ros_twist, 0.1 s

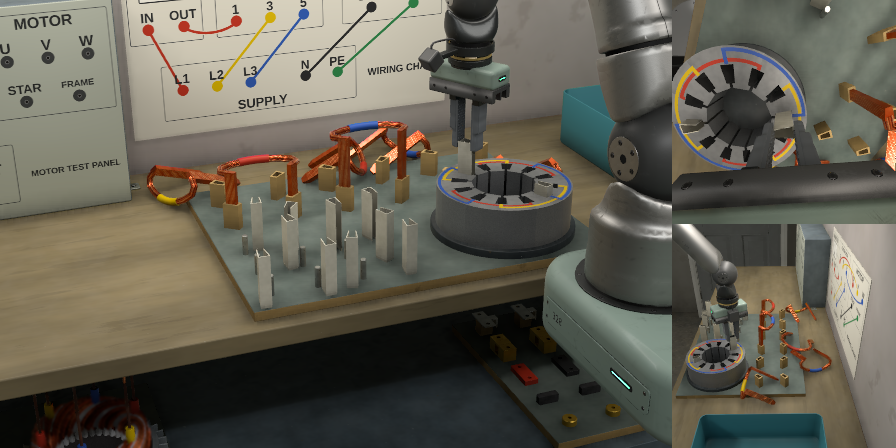R 63 -449 940, -1 -1 -100, 51 -86 0, 22. Base. Camera 739 982 1532, -28 -86 -42, -95 32 -2

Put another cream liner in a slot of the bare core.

twist: {linear: {x: -0.001, y: -0.001, z: -0.104}, angular: {x: 0.00, y: 0.00, z: 0.00}}
gripper: {position: 0.020}
cmd_vel: {linear: {x: 0.000, y: 0.000}, angular: {z: 0.00}}
